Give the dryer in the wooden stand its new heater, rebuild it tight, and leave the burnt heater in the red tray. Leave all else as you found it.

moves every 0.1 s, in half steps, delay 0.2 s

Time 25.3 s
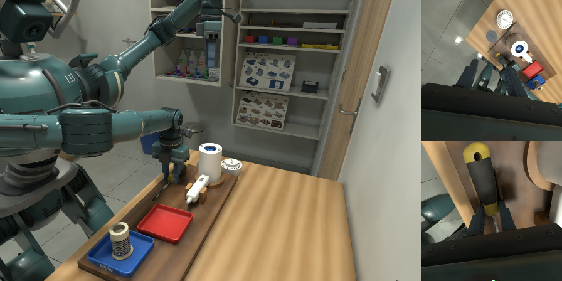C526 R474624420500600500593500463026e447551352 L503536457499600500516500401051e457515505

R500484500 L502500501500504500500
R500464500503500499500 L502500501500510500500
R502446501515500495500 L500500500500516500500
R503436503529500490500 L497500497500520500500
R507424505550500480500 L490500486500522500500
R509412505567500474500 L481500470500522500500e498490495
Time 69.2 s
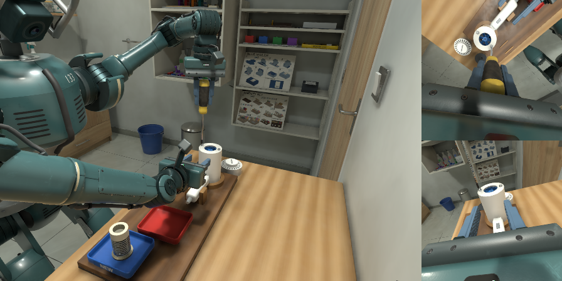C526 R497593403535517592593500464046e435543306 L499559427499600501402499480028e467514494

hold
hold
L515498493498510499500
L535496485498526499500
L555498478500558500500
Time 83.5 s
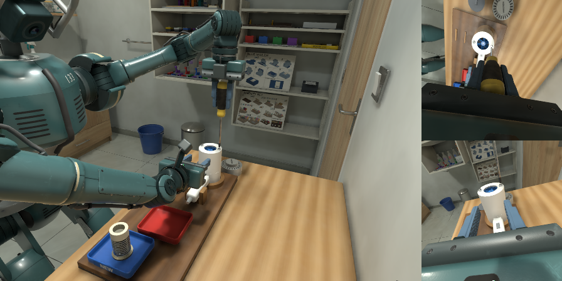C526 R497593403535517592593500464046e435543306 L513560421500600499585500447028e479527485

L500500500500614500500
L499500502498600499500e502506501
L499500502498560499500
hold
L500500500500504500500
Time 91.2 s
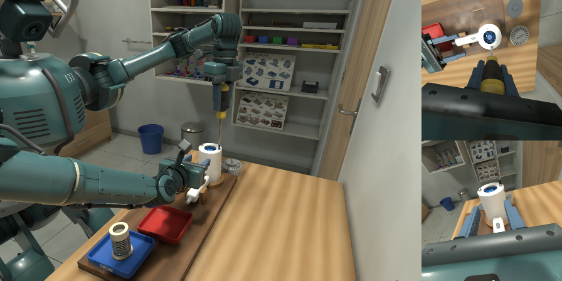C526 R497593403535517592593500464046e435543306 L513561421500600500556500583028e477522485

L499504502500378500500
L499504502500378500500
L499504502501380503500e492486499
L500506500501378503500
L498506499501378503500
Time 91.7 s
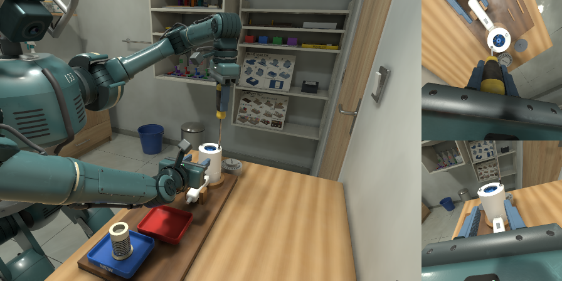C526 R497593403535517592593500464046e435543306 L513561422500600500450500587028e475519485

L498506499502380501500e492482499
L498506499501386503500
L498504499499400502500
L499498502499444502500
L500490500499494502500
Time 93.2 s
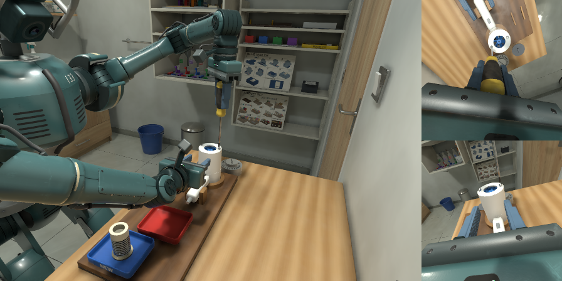C526 R497593403535517592593500464046e435543306 L513559422499600501478499598028e476520485

L501500498498620499500e506512500
L500500500498620499500
L498500499498622499500
L498500499500620500500e504510500
L500500500501622498500
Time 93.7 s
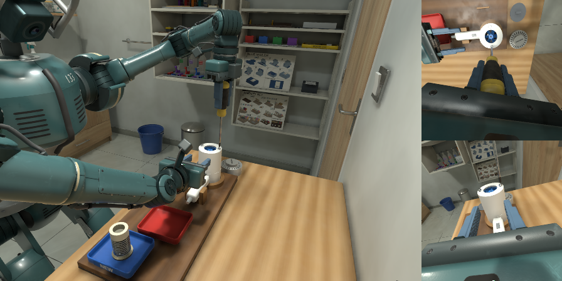C526 R497593403535517592593500464046e435543306 L513559421500600500578500563028e478524485

L500498500499620497500
L500500500498620499500e502506501
L500500500500622500500
L498498499500622500500
L498500499500618500500
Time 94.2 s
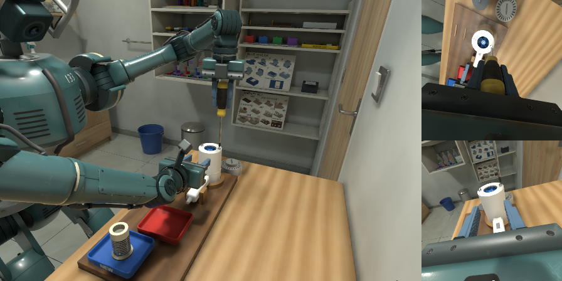C526 R497593403535517592593500464046e435543306 L513559421500600500590500457028e479526485

L500500500498612499500e502508501
L499500502498600499500
L499498502498562499500
hold
hold
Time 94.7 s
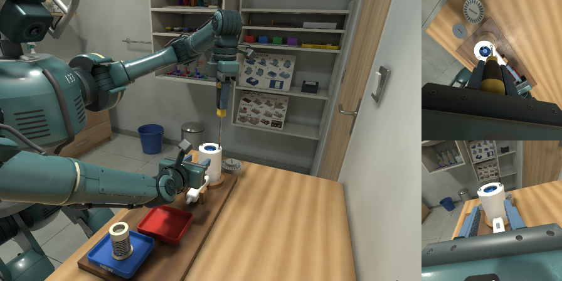C526 R497593403535517592593500464046e435543306 L513559421499600499514500401028e480529485

hold
L500508500500494500500
L500514500500484500500
L500512500502450501500
L500506500502416501500e497492501
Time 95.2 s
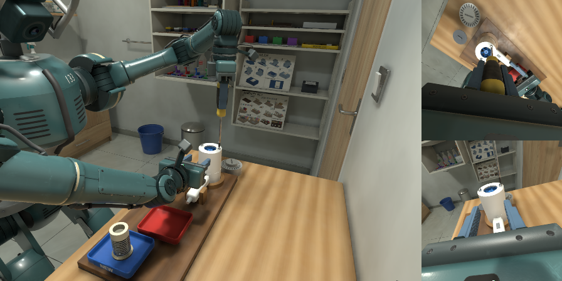C526 R497593403535517592593500464046e435543306 L513560422499600499514499401028e480530485

L501504498502394501500
L502504501502382501500
L502504501500378500500e495488502
L502504501500378500500
L502504501502380501500
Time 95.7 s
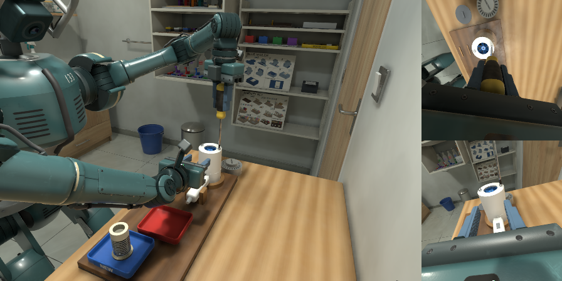C526 R497593403535517592593500464046e435543306 L513561421500600500584500445028e479527486

L502504501502376501500e494486498
L502504501502376501500
L502504501502378501500
L502504501502378501500e496488500
L501504503502376501500
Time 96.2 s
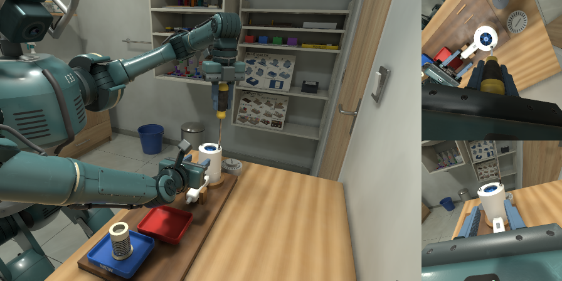C526 R497593403535517592593500464046e435543306 L513561421500600500586500550028e478525485

L501504503502378501500e493486502
L501504503502380501500
L499504502502378501500e494486500
L499504502502378501500
L499504502501376503500e492484499
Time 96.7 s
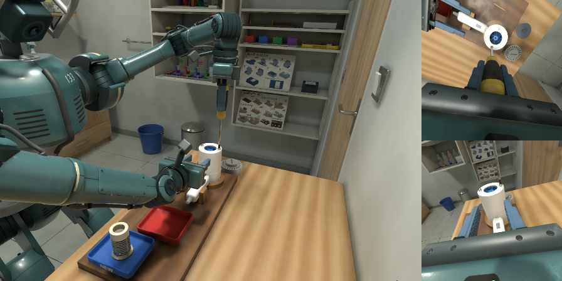C526 R497593403535517592593500464046e435543306 L513561422500600500493500600028e476521485

L499506502501378503500
L499506502501378503500
L497506501502378501500e492484499
L498506499502384501500
L498504499501402503500
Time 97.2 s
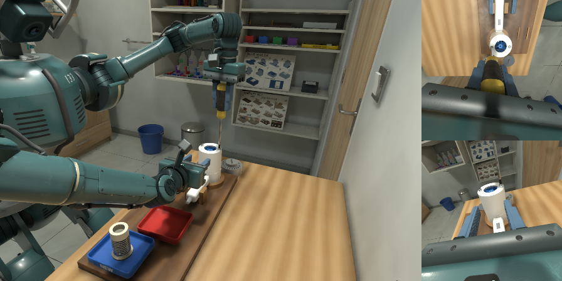C526 R497593403535517592593500464046e435543306 L513561422500600500407500537028e474517485

L500498500501444503500
L500490500499492502500
L500488500500544500500e501498498
L499492502500584500500e503504499
L502498501500606500500e506512500
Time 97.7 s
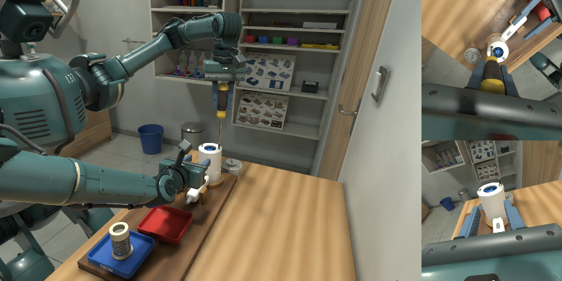C526 R497593403535517592593500464046e435543306 L513559422499600500401499489028e474515485

L503500499498614499500
L500500500498620499500e508514501
L500500500500620500500
L501500498500622500500
L501500498498622499500e506512500
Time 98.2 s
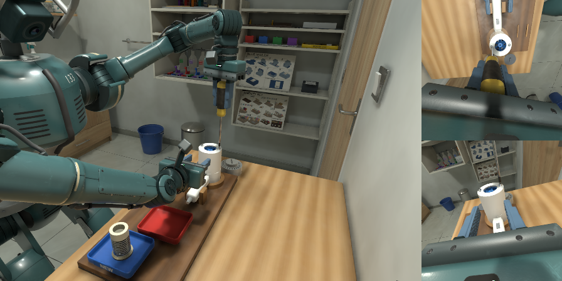C526 R497593403535517592593500464046e435543306 L513559422500600501438499578028e475519485

L500500500498622499500
L500498500498622499500
L500500500500620500500e505510498
L500500500500622500500
L499498497500622500500
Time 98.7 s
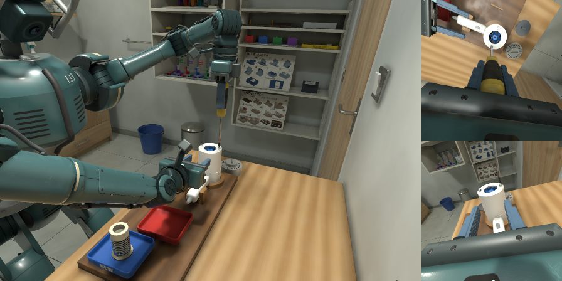C526 R497593403535517592593500464046e435543306 L513559422500600500543500590028e477523485

L500500500498622499500e504508501
L500500500498620499500
L498498499499620497500
L498500499501622498500
L500500500500620500500e503508499
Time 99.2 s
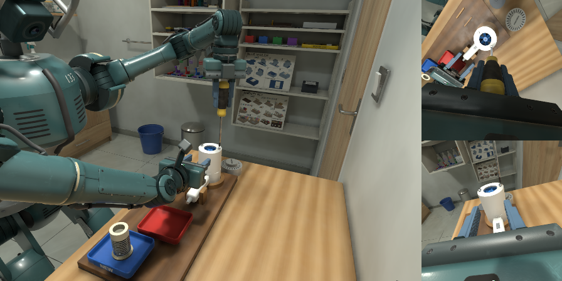C526 R497593403535517592593500464046e435543306 L513559421500600500600500501028e479526485

L500500500500620500500
L498498499498620499500
L499500502498612499500e504510501
L499500502500598500500
L500500500500560500500
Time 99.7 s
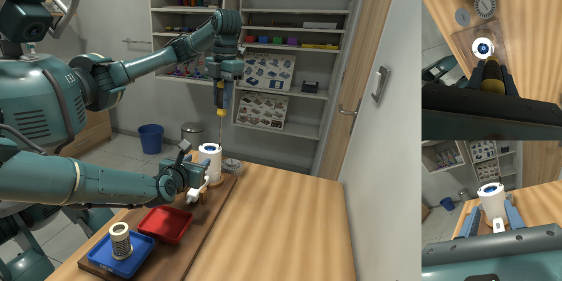C526 R497593403535517592593500464046e435543306 L513559421499600500545500411028e480529485

L501500498500522500500
hold
hold
L498508499500494500500
L498514499500486500500
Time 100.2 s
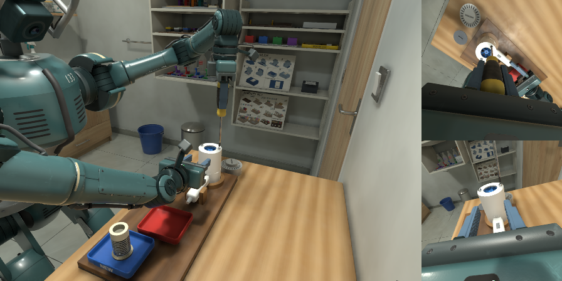C526 R497593403535517592593500464046e435543306 L513559422499600500510500401028e480530484

L500512500500468500500
L500504500500446500500e497494503
L500504500500416500500
L501504498500392500500
L503504499500382500500e496488500
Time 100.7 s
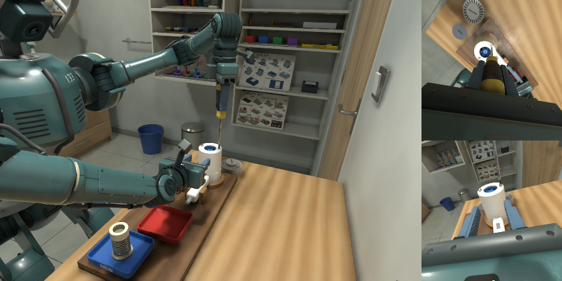C526 R497593403535517592593500464046e435543306 L512561421500600500549500413028e480529485

L503504499499380502500
L502504501499378502500
L502504501502378501500e496488500
L502504501502380501500
L502504501502378501500
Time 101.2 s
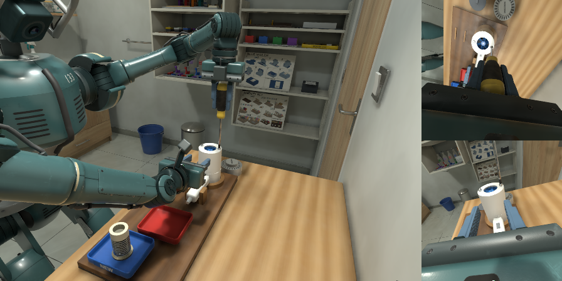C526 R497593403535517592593500464046e435543306 L513561421500600500600500493028e479526485

L502504501501378503500e494486500
L502504501501380503500
L501504503502380501500
L499504502502378501500e493488502
L499504502502378501500
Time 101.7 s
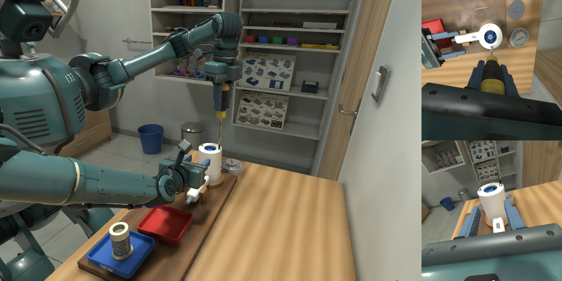C526 R497593403535517592593500464046e435543306 L513561421500600500550500586028e477523485

L499504502502378501500
L501504503502378501500e493486502
L499504502502378501500
L499504502502376501500
L499504502502382501500e492486499
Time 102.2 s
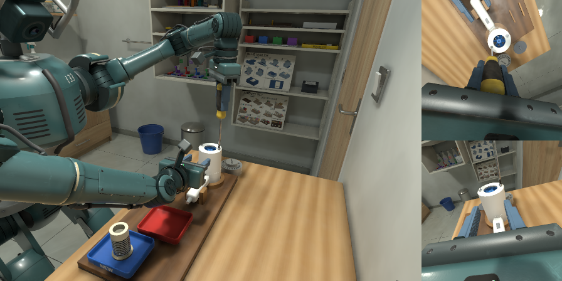C526 R497593403535517592593500464046e435543306 L513561422500600501435499576028e476520485

L499504502500404500500
L500504500500430500500
L500502500501452503500
L500498500501464503500
L500498500500472500500
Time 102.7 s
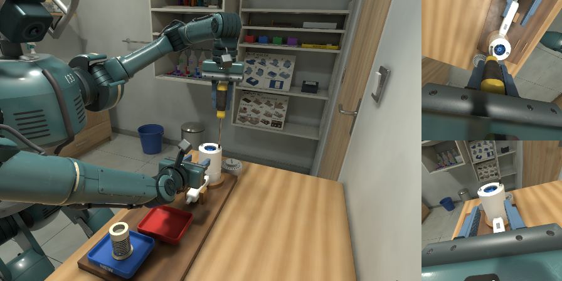C526 R497593403535517592593500464046e435543306 L513561422500600500401500511028e474517485

L500496500500476500500
L500496500500480500500e496488499
L500496500500482500500
L498496499500486500500
L500496500500490500500
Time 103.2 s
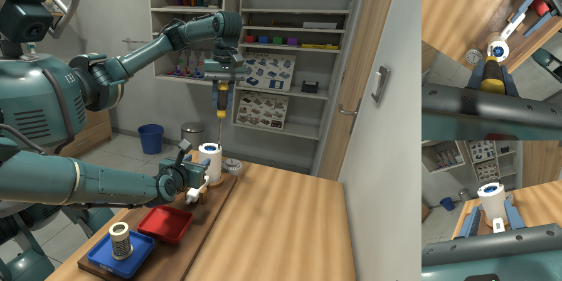C526 R497593403535517592593500464046e435543306 L513560422499600500401499488028e474515485

L500496500500492500500
L500494500500494500500
hold
hold
hold
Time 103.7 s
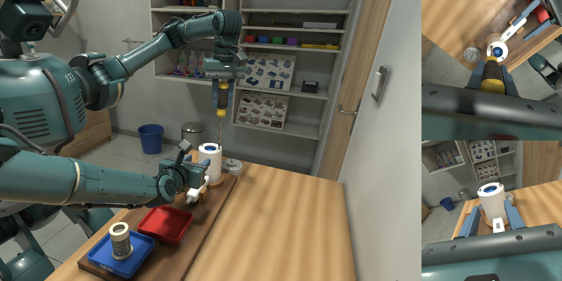C526 R497593403535517592593500464046e435543306 L513559422499600500402499479028e473515485

R492490504 L485496499500508500500
R482476508502500501500 L467492498500522500500
R465454515504500500500 L436492495500550500500
R450436520506500496500 L410496495500576500500
R440422525508500496500 L396498494500592500500e484502526
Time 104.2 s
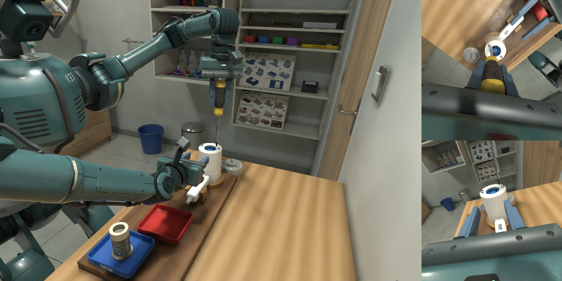C526 R495590404535516592593500464046e434541303 L508558421499600500400499491028e472515487

R437418526508500496500 L394498493499598502500
R449432522507500498500 L417500493499584502500
R462450516505500498500 L446500495499568502500
R466460517505498498500e485578482 L460500498499560502500e502506501
R469464514e484606490 L468500499500568500500e501504503
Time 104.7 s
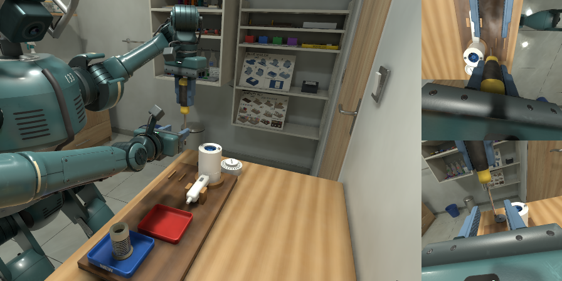C526 R480571410536510593593500463046e427548294 L484558419500600501424499565028e470516492

R475468510504500500500e485596499 L479500499500584500500e504508500
R485478505e490558503 L490498498499596502500e509512499
R493490502e497524503 L498500499499602502500e511516498
R497496501e498506499 L500500500498590499500
L500500500498564499500
